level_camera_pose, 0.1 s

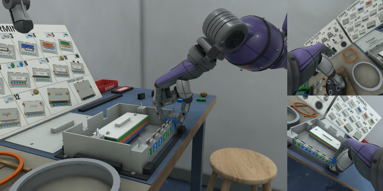R 62 197 556, 0 100 0, -90 0 43, 16, tips 16 25 124, 15 68 125, 7 45 63, -10 43 56. L -162 -10 261, 0 100 0, 90 0 -43, 96, tips 15 12 123, 21 -106 124, 4 -106 125, -13 -107 122. Base. Camera 245, 0 25 97, 100 1 0
R516549389500600500410500543016t500500500i500500500m500500500r500500500 L459497315500600500590500457096t500500500i500500500m500500500r500500500 B500500500

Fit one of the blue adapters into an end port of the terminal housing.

R516549389500600500410500543017t499499500i500501500r500499500
